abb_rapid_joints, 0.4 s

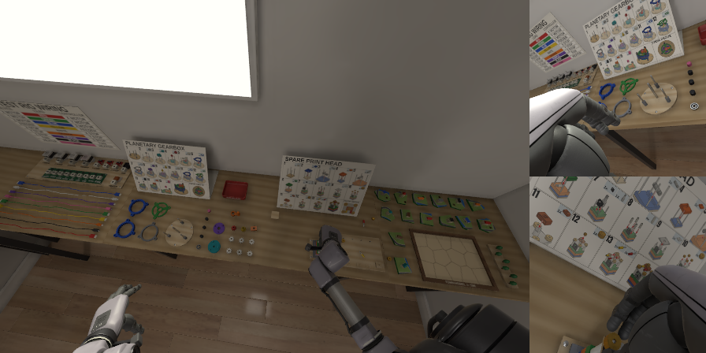R joints -28 1 105 -32 -56 62, 288 -350 106, -1 0 -100, 67 -75 -1, 18, tips 15 31 124, 22 64 125, 5 64 125, -12 42 56, -27 39 52. L joints -19 19 133 11 -76 14, 369 320 271, 0 0 -100, -100 0 0, 96, tips 15 12 123, 26 -105 124, 5 -106 125, -16 -106 122, -40 -102 103. Torso joints 762. Base. Head -28 58. Camera 221 -32 961, 47 -25 -85, -47 -88 0
T_ROB_R: MoveAbsJ [-27.6,1.3,105.0,-31.7,-56.4,61.8], vmax, fine, tool0;
T_ROB_R: g_MoveTo 17.9;
T_ROB_R: Set_thumb [14.6,30.8,124.1];
T_ROB_R: Set_index [22.0,63.7,124.8];
T_ROB_R: Set_middle [5.0,63.7,124.7];
T_ROB_R: Set_ring [-11.7,42.0,56.1];
T_ROB_R: Set_little [-27.4,38.7,51.9];
T_ROB_L: MoveAbsJ [-19.0,19.4,133.4,11.1,-76.1,13.6], vmax, fine, tool0;
T_ROB_L: g_MoveTo 96.0;
T_ROB_L: Set_thumb [15.0,12.0,123.1];
T_ROB_L: Set_index [25.9,-105.4,124.4];
T_ROB_L: Set_middle [5.0,-106.2,125.3];
T_ROB_L: Set_ring [-16.1,-106.3,121.7];
T_ROB_L: Set_little [-39.7,-102.0,103.2];
Set_torso [762.2];
Set_base [0.0,0.0,0.0];
Set_head [-28.0,58.0];

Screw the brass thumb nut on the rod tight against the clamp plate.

T_ROB_R: MoveAbsJ [-32.7,10.2,109.0,-10.5,-43.1,32.4], vmax, fine, tool0;
T_ROB_R: g_MoveTo 20.3;
T_ROB_R: Set_thumb [14.6,29.1,124.1];
T_ROB_R: Set_index [21.7,64.0,124.8];
T_ROB_R: Set_middle [5.0,64.5,124.7];
T_ROB_R: Set_ring [-11.5,40.0,64.5];
T_ROB_R: Set_little [-27.2,37.8,58.8];
T_ROB_L: MoveAbsJ [-19.1,19.4,133.4,11.0,-76.1,13.6], vmax, fine, tool0;
